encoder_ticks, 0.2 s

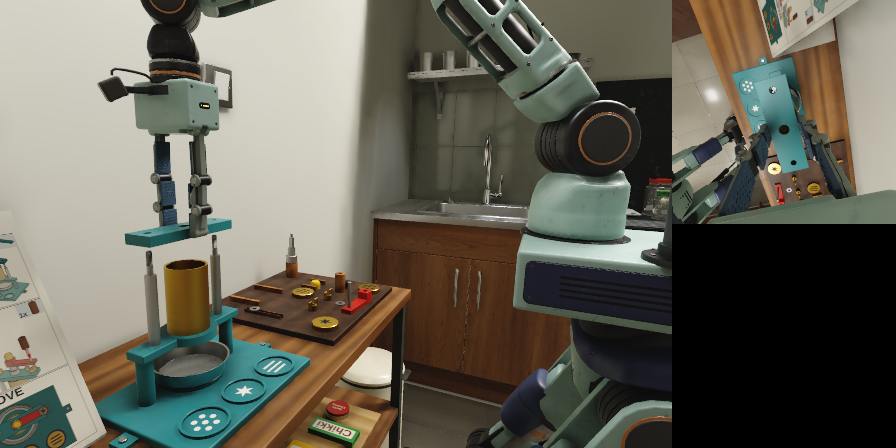R joints -26 39 13 73 -9 69 -53, 522 326 247, 0 0 -100, 100 3 0, 43. Torso joints 350. Base. Camera 78 727 339, 45 -88 -17, -89 -46 1
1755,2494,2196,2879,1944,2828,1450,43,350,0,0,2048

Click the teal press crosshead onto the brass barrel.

1756,2495,2197,2881,1945,2825,1449,34,350,0,0,2048
